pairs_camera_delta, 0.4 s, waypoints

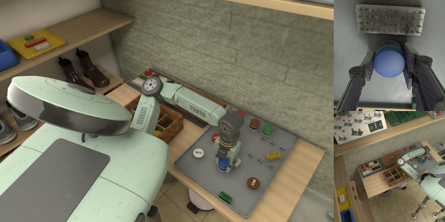R 242 220 940, 8 72 69, 76 40 -51, 41. Base. Camera 864, -8 -72 -69

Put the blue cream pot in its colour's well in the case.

position x=-5 y=-31 z=-27 grip=-9
